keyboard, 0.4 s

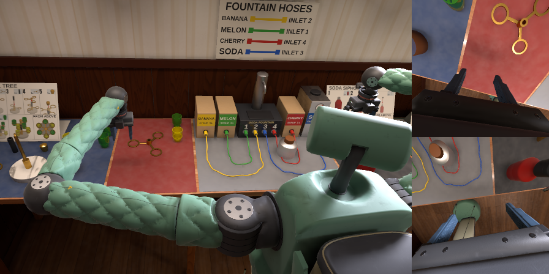R 664 682 1017, 0 100 0, 98 0 17, 110. L -334 842 1059, -1 100 0, 98 1 18, 62. Base. Camera 1020, 3 61 79, 100 -5 0

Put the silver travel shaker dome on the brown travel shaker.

L> d108 r1 w19 q6
